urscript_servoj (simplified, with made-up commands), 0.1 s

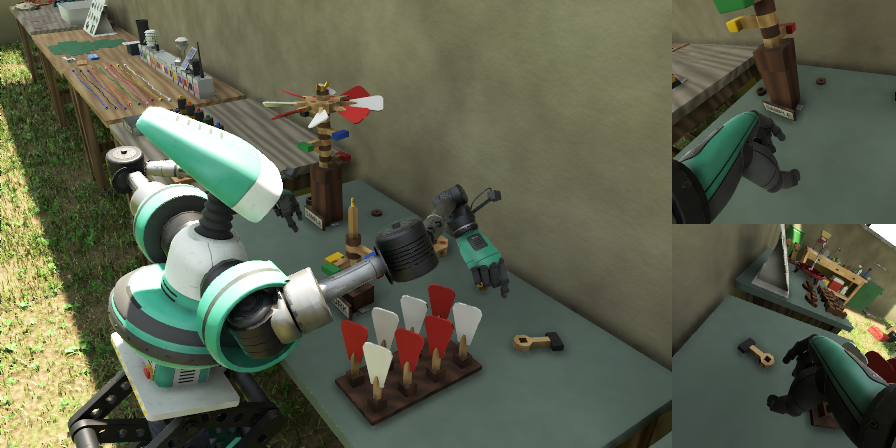R joints 129 17 -119 62 -99 107 -35, 679 -239 858, 21 -17 -96, -26 -96 11, 36, tips 15 11 125, 15 82 125, 7 43 74, -10 40 66, -21 39 60. L joints 71 104 -52 144 55 -68 111, 473 328 836, 30 -27 -91, -65 -76 1, 33, tips 15 -14 124, 15 -80 125, 6 -43 74, -10 -40 66, -22 -39 59. Torso joints 102. Base. Camera -198 -976 1629, 46 75 -48, 84 -54 -3
right: servoj([2.2446, 0.2961, -2.0846, 1.0903, -1.7235, 1.8647, -0.6103])
right: rq_move(159)
right: set_thumb([0.015, 0.011, 0.125])
right: set_index([0.015, 0.082, 0.125])
right: set_middle([0.007, 0.043, 0.074])
right: set_ring([-0.010, 0.040, 0.066])
right: set_little([-0.021, 0.039, 0.060])
left: servoj([1.2457, 1.8176, -0.9010, 2.5161, 0.9663, -1.1791, 1.9372])
left: rq_move(168)
left: set_thumb([0.015, -0.014, 0.124])
left: set_index([0.015, -0.080, 0.125])
left: set_middle([0.006, -0.043, 0.074])
left: set_ring([-0.010, -0.040, 0.066])
left: set_little([-0.022, -0.039, 0.059])
set_torso([0.102])
set_base([0.000, 0.000, 0.0000])

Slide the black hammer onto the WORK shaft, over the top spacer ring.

right: servoj([2.2197, 0.4295, -2.1135, 1.2227, -1.7796, 1.7914, -0.3426])
right: set_thumb([0.015, 0.012, 0.125])
right: set_ring([-0.010, 0.041, 0.066])
left: rq_move(167)
left: set_middle([0.006, -0.044, 0.074])
left: set_little([-0.021, -0.039, 0.059])
